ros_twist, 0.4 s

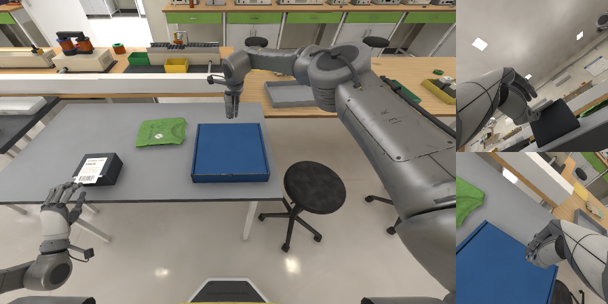R 772 -5 135, -31 0 -95, 95 0 -31, 0, tips 18 48 133, 25 59 136, 6 54 135, -12 55 131. L 430 501 81, 97 8 -21, -21 -2 -98, 27, tips 15 -29 134, 25 -72 136, 7 -73 135, -12 -73 131. Base. Head 0 49. Camera 133 3 622, 66 0 -75, 0 -100 0

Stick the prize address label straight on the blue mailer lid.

right_twist: {linear: {x: 0.000, y: 0.000, z: 0.000}, angular: {x: 0.00, y: 0.00, z: 0.00}}
right_gripper: {position: 0.000}
right_thumb: {thumb_x: 0.000, thumb_y: 0.000, thumb_z: 0.000}
right_index: {index_x: 0.000, index_y: 0.000, index_z: 0.000}
right_middle: {middle_x: 0.000, middle_y: 0.000, middle_z: 0.000}
right_ring: {ring_x: 0.000, ring_y: 0.000, ring_z: 0.000}
left_twist: {linear: {x: 0.054, y: 0.006, z: -0.013}, angular: {x: 0.01, y: -0.10, z: 0.01}}
left_gripper: {position: 0.020}
left_thumb: {thumb_x: 0.003, thumb_y: -0.015, thumb_z: -0.002}
left_index: {index_x: -0.001, index_y: 0.008, index_z: -0.002}
left_middle: {middle_x: 0.000, middle_y: 0.004, middle_z: -0.001}
left_ring: {ring_x: 0.000, ring_y: 0.007, ring_z: 0.000}
cmd_vel: {linear: {x: 0.000, y: 0.000}, angular: {z: 0.000}}
head: {pan: 0.00, tilt: 0.00}
